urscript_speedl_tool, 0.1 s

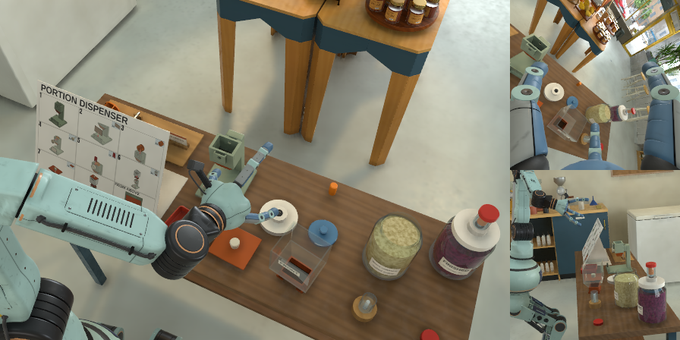R 6 785 536, 45 38 80, 89 -30 -35, 142, tips 0 -82 147, 71 41 147, -71 41 147. Base. Camera 1203, 1 82 58, 100 -2 0

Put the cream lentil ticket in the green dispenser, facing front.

speedl(in_tool([0.000, 0.000, 0.000, 0.00, 0.00, 0.00]), a=5)
rq_move(0)
set_thumb([0.000, 0.000, 0.000])
set_index([0.000, 0.000, 0.000])
set_middle([0.000, 0.000, 0.000])
set_base([0.066, 0.127, -0.16])
